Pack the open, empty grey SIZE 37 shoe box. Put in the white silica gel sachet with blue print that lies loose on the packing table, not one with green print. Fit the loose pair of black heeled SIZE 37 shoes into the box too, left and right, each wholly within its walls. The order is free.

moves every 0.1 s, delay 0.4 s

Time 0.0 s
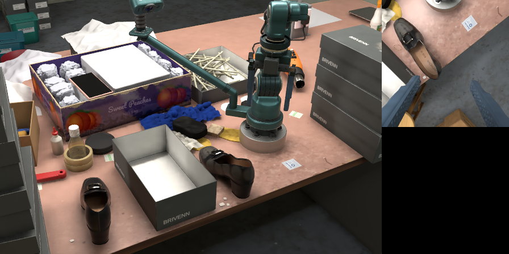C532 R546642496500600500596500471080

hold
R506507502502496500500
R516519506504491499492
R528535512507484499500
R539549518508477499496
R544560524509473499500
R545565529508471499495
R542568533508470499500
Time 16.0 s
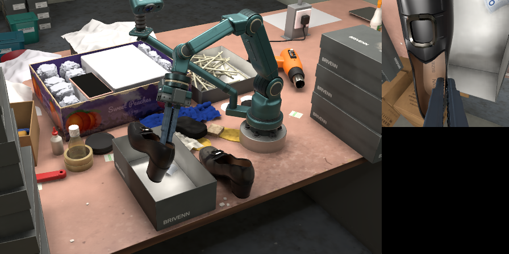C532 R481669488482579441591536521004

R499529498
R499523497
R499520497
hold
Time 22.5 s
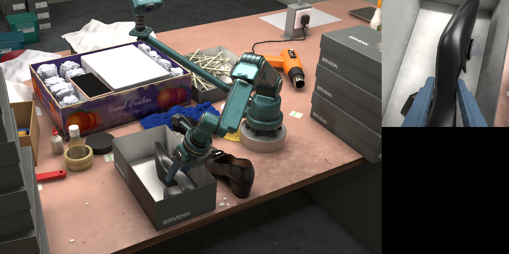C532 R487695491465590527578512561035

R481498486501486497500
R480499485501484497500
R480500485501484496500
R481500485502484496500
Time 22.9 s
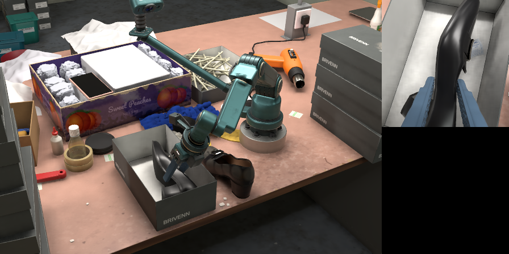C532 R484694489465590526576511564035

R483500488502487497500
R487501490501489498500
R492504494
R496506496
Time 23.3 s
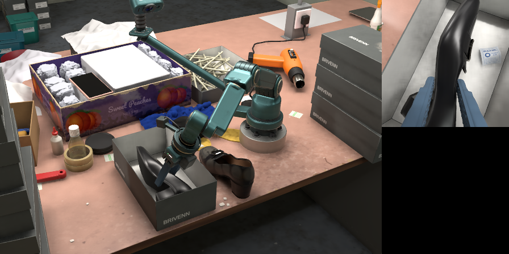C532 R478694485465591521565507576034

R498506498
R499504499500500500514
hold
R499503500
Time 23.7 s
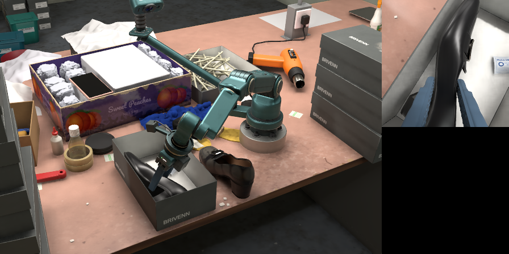C532 R475695483465592519558505582035

hold
hold
hold
R504491498
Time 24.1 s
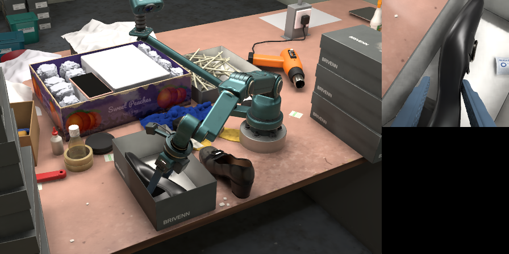C532 R475696482465592520558505582049

R508479495
R515461491
R521447490499500499509
R531441492496502495500
R541442498492505489517
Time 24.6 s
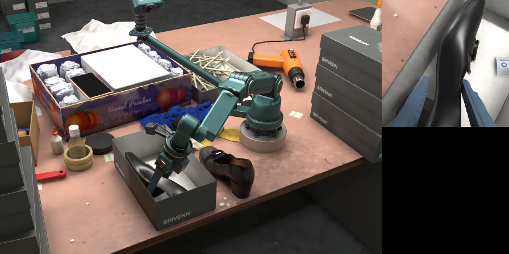C532 R475695482465592519558505582049

R556449508489509479500
R568460519489512471506
R576478530494514464500
R578496537502514461500
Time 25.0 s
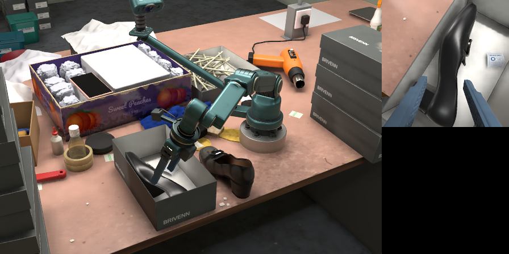C532 R482680479467593518558505581072

R570516538511512463500
R557529536517509468500
R541532528517505476500
R526528520514503484500
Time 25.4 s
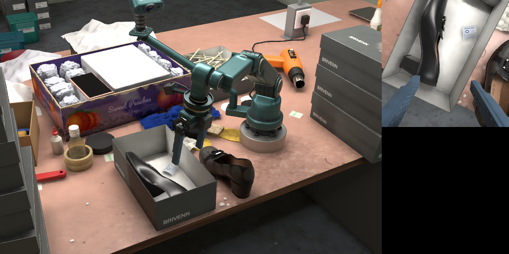C532 R501668485496599510568495573080

R514518512
R506509506505500496500
hold
hold
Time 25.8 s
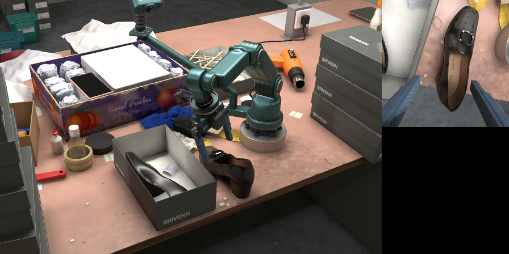C532 R518676495529593523567463564080

R500500500500500500500
hold
hold
R503508502
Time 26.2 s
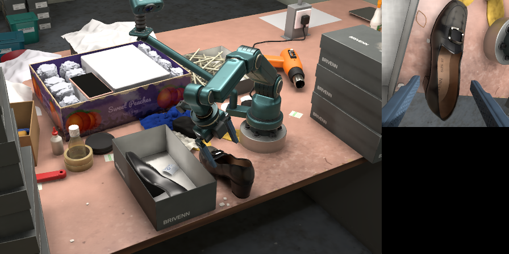C532 R521679497534590529565456561080

R507517504
R512529508
R514537510
R515538511
R514535511
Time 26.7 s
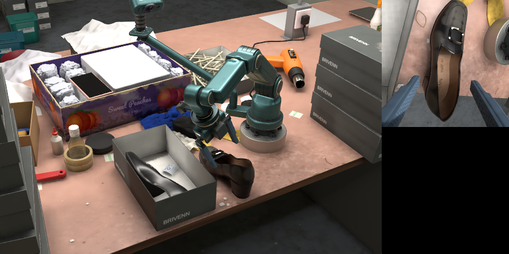C532 R521681497534590528565456561080

R512530510
R510525508
R507519506
R505513505
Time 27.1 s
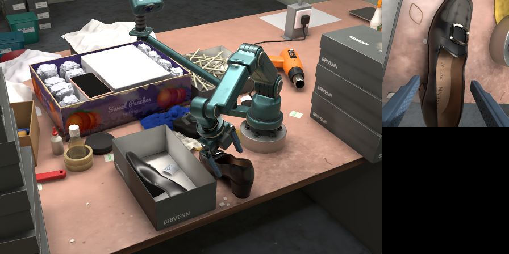C532 R526692500534590528565456561080

R506506505
R507499507500499498500
R507493507501497495500
R505489506501494490500
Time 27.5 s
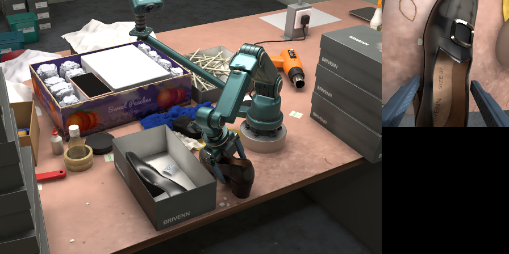C532 R528699503534590528565456561080

R504487505502492487500
R504486505503492485500
R505486504503493484500
R505486504504494484500
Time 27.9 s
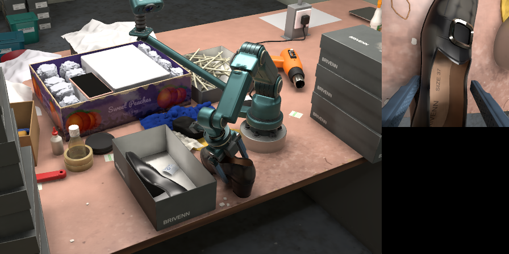C532 R530698505537588530562453563080

R506487504504495485500
R506488503504497486500
R504491503504498490500
hold
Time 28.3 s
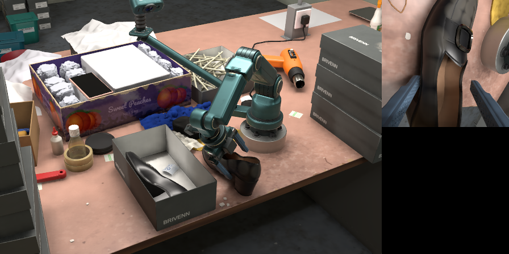C532 R532693506548580536549442565080

hold
hold
R500500500
hold
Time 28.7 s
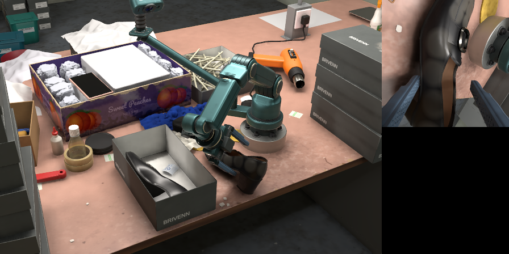C532 R533690507556572540539434564080

R500501500500500500460
R503503501500500500460
R505505503500500500460
R504505503500500500460
hold
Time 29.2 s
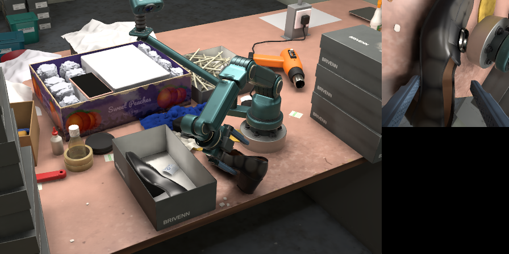C532 R533690507557572541538433564063

R501504501
hold
hold
hold
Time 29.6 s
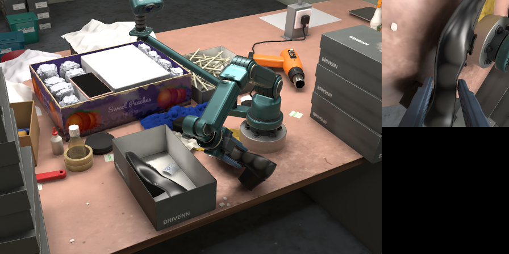C532 R534691507557571541538433563037

R500490500
R499476500498500501500
R498453499497502503500
R496438498496506507500
R489437494497515513500
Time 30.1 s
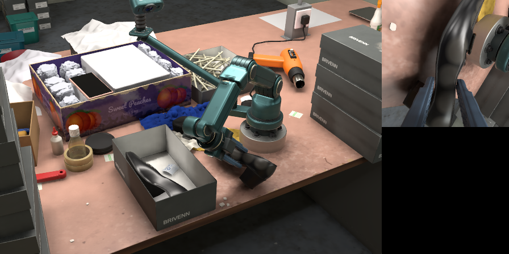C532 R534691507557571541538433563035

R482447492499526519500
R476461490502536522500
R473472489505542522500
R472480490507545520500
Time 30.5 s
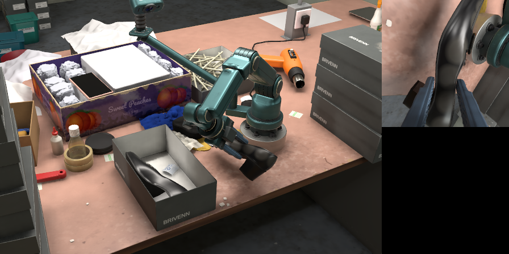C532 R533678507555575537543437564035

R471485491508546518500
R470488492508547516500
R469490493508548514500
R468491495508548512500
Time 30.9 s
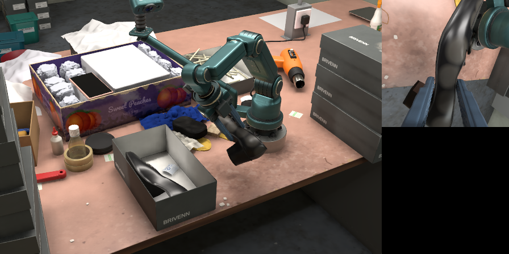C532 R527666504547586520576450542035

R468493496508549511500
R468494497508549509500
R468495498507550508500
R468496499507550507500
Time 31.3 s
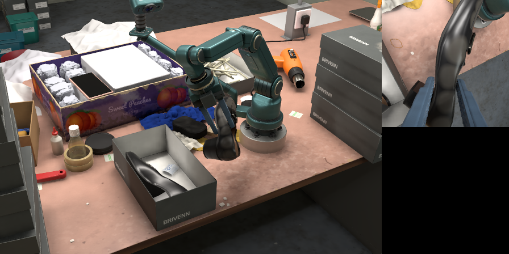C532 R517662501538592506593463495035

R468497501507550506500
R467498502506550504500
R467499504505550503500
R467500505505550502500
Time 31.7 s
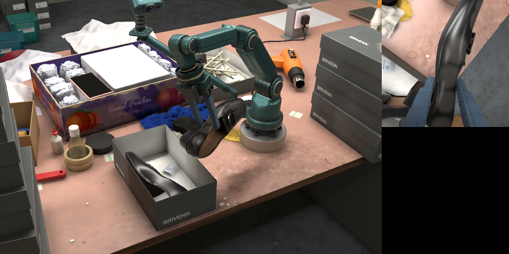C532 R508660500529596496580474446035

R467501506505550502500
R467502507504551501500
R467504508504551500500
R468507510504550499500
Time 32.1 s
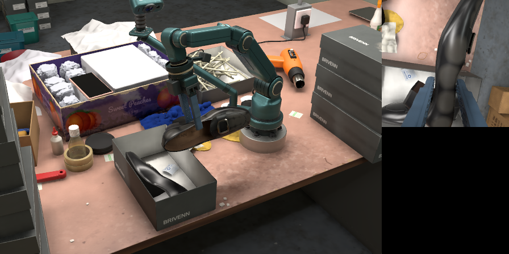C532 R498660501521597489543481412034

R469510511504548498500
R474513510504541497500
R481515509503532496500
R488513506502520497500
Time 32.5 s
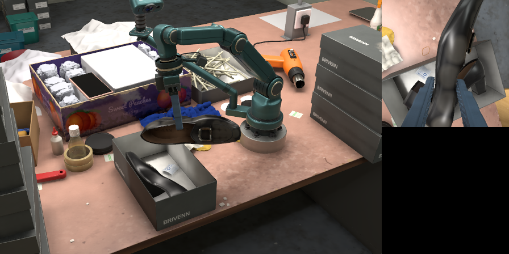C532 R488661503513598485491486401034

hold
hold
hold
hold
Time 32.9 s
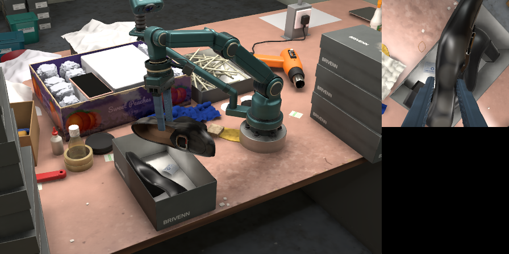C532 R480665506509598484451491413034

hold
R499501501500500501500
R498503502
R497505503499500502500
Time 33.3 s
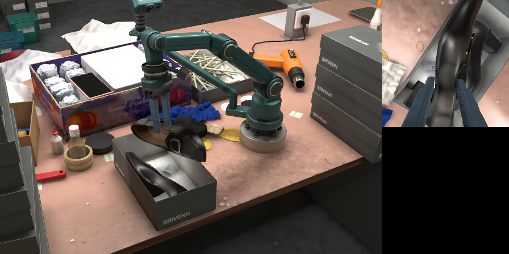C532 R479666507509598484446492416034

R497507504499501503500
R498514504
R499523503
R499534503500500501500
R500541503
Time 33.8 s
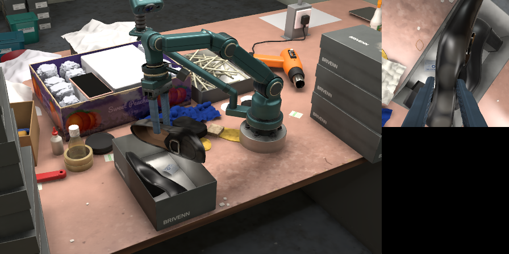C532 R478668507507598484446490416034

R500543503
R501541503
R501534503
R501527503
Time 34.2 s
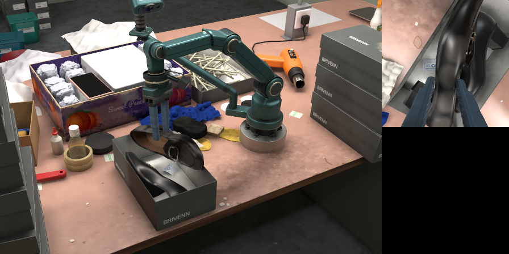C532 R478676508506598483446489417034

R501522504
R501518504
R500513503
R500507501500500500514
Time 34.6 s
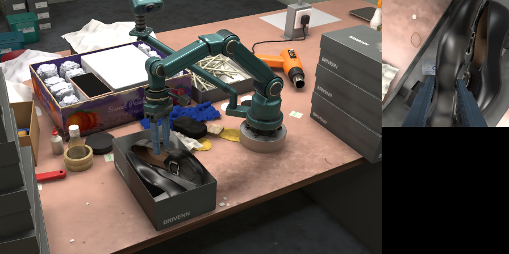C532 R478688509505598483446489417034

hold
R500501500
hold
hold
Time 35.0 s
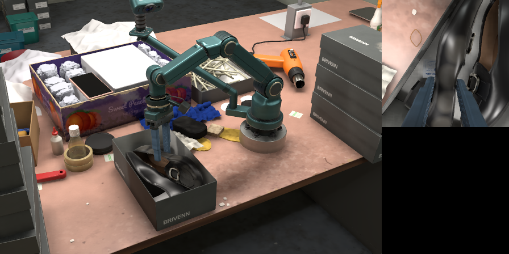C532 R478693510505598483446489417046

hold
R500491502
R499481503
R498464506
R497450508
R497442510
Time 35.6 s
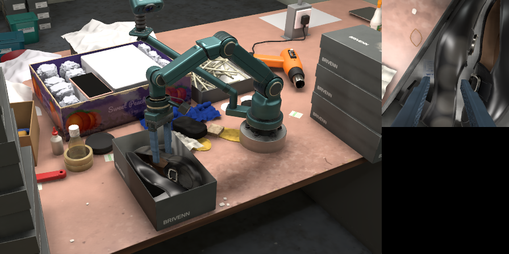C532 R478693510505598483446489417048

R497440511
R498450509
R499462507
R499478504
